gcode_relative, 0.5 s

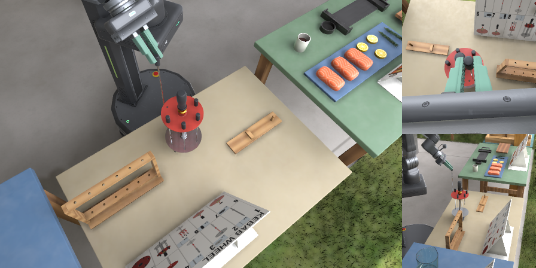R 325 -408 485, 64 -23 -73, -33 -94 0, 12. Base. Camera 587 -812 1000, -13 43 -89, 93 36 3

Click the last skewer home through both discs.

G91 G1 X2.8 Y8.7 Z-17.9 A0.0 B0.1 C1.0 S0.0
